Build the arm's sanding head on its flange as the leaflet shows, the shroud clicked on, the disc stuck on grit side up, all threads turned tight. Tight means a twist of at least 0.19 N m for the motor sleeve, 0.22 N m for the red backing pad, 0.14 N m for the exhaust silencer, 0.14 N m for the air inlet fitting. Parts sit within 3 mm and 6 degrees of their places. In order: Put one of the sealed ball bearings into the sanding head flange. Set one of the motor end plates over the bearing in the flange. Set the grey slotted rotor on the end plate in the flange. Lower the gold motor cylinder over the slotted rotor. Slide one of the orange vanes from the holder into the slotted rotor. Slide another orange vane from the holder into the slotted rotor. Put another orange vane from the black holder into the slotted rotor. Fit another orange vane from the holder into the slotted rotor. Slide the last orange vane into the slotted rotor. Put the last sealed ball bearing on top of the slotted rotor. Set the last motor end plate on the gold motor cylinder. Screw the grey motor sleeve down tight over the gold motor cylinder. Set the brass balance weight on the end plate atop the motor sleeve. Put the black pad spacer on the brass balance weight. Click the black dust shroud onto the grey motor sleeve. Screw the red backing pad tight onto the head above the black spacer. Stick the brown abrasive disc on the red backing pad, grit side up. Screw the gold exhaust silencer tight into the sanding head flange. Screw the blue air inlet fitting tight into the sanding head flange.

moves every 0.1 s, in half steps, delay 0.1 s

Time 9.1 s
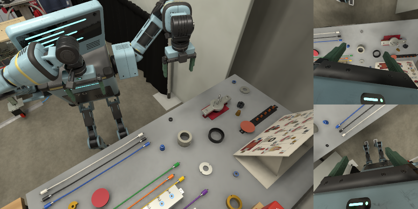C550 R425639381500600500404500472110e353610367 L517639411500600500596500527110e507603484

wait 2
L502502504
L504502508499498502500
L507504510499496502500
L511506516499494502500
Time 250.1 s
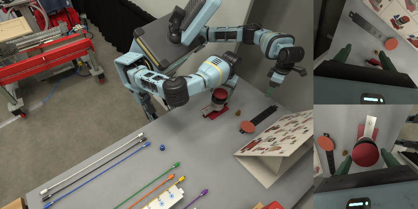C550 R578687421500600500410500543086e513635379 L637679416500600500441500419082e628642491

R500502500500396500500
R500502500500396500500e504516497
R500502500498394500500
R500500500498394500500
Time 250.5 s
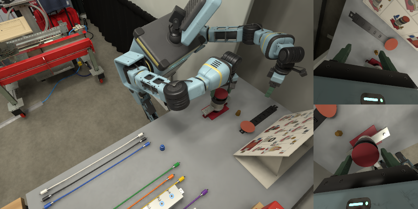C550 R578687421500600501406501465086e514640378 L637679416500600500441500419082e628642491

R500500500500396500500
R500502500500396500500e502512498
R500502500500396500500
R500500500500396500500
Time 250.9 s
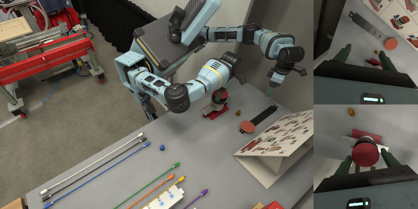C550 R578688421501600500460501408086e515643377 L637679416500600500441500419082e628642491

R500500500500402500500
R500500500500440500500
hold
R500500500498498500500
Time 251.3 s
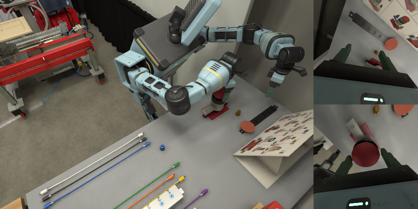C550 R578688421501600501523501403086e515647377 L637679416500600500441500419082e628642491

R500502502498500500460
R500500502500500500460
R500500500500500500460
R500500500500500500490
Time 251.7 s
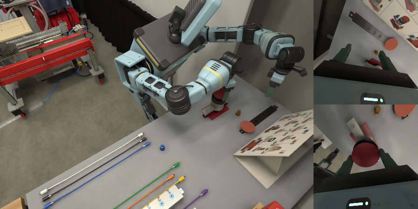C550 R578688421501600500526500403074e516646377 L637679416500600500441500419082e628642491

R500500500502508500490
R500500500500548500490e496486501
R500500500500588500500
R500500500502606500500
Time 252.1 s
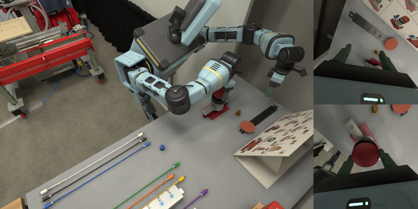C550 R578688422501600500519500402074e515645377 L637679416500600500441500419082e628642491

R500500500502608500500
R500500500502608500500
R500500500502610500500e494482501
R500500498502610500500
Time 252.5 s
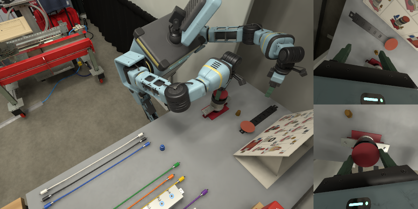C550 R578688422500600500435500424074e515642378 L637679416500600500441500419082e628642491

R500500498502610500500
R500500498500610498500
R500500498500610498500e492480501
R498500498500610498500
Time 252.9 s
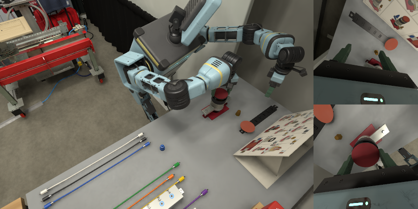C550 R578688422500600500400500498074e514639378 L637679416500600500441500419082e628642491

R498500498500610498500
R498500498500608498500e493474505
R498500498500608498500
R498500498500610500500
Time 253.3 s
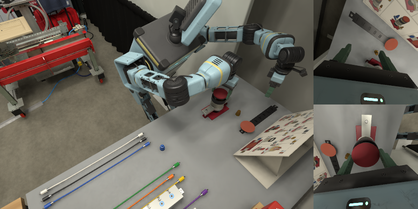C550 R578688422500600501432499573074e513634379 L637679416500600500441500419082e628642491

R498500498500610500500
R498500498498608500500e494470511
R498500498500608500500
R496500501500608500500
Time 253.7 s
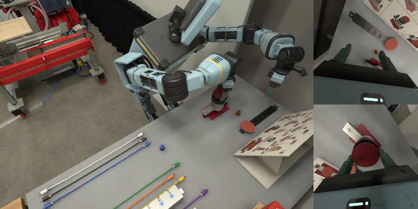C550 R578688422500600501498499600074e512628381 L637679416500600500441500419082e628642491

R496498501500608500500
R498498500500610500500e495466519
R498498500500610500500
R498498500500608500500
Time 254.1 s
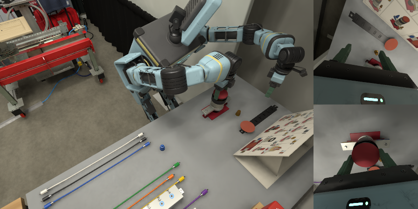C550 R578688421501600501580499560074e511622384 L637679416500600500441500419082e628642491

R498498500500608502500
R498498500500610500500
R498498502500610500500e496464527
R498498502502610500500
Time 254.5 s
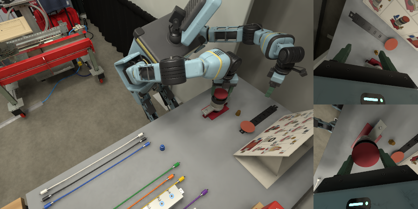C550 R578688421501600500598499481074e510616388 L637679416500600500441500419082e628642491

R498498502502602500500
R500498500500562500500
hold
hold
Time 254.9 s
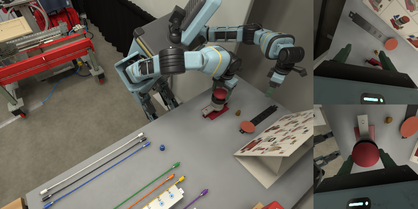C550 R578688421500600500566500425074e509610393 L637679416500600500441500419082e628642491

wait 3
R500496500
hold
hold
R500496502500500500512
hold
hold
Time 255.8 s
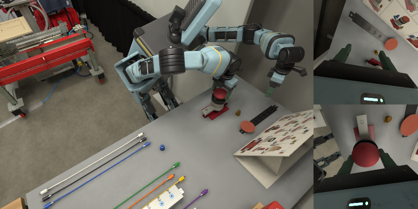C550 R578688421500600500563500422074e509610393 L637679416500600500441500419082e628641491

R500500500
R500502498500476500500
R500502500500432500500
R500500500500400500500
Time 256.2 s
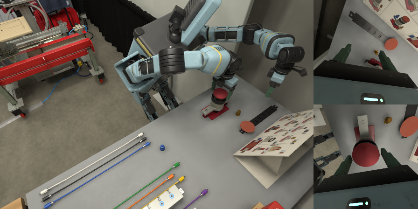C550 R578688422501600500569500427086e509610393 L637679416500600500441500419082e628641491

R500502500500392502500e507548465
R500502500500392500500
R500502498500390500500
R500500500500390500500
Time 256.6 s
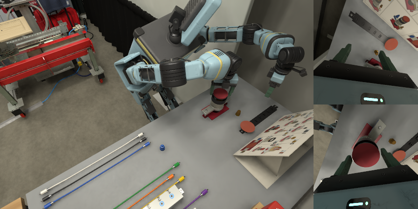C550 R578688422500600501600500498086e510619386 L637679416500600500441500419082e628642491

R500500500500390500500
R500500500500392500500
R500500500500392500500
R500500500500392498500
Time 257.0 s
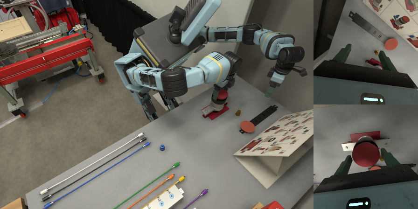C550 R578688421500600501568499573086e511627382 L637679416500600500441500419082e628642491

R500500500500392498500e505522491
R500502500500390500500
R500500500500392500500
R500500500500392500500e503516495
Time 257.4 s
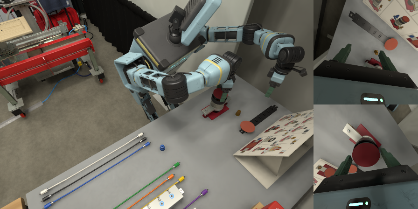C550 R578688421500600501492499600086e512632380 L637679416500600500441500419082e628642491

R500500500500394500500e502504500
R500500502500396500500
R500500502500394500500
R500502500500394500500e503518495
